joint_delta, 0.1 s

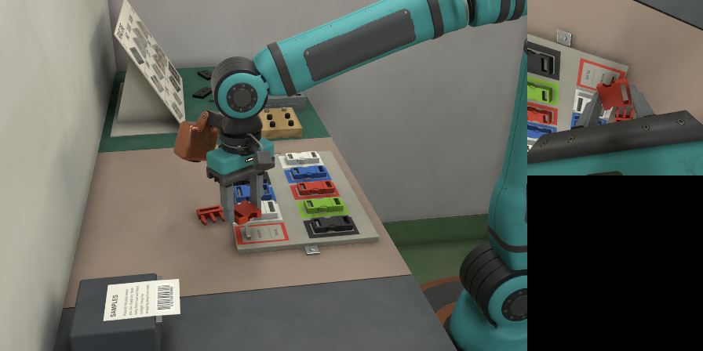R joints 5 -5 115 0 70 59, 590 -42 65, 0 0 -100, 90 44 0, 49. Camera 756 857 614, -20 -86 -47, -97 23 -1

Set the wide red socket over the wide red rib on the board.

R500485517500498715491
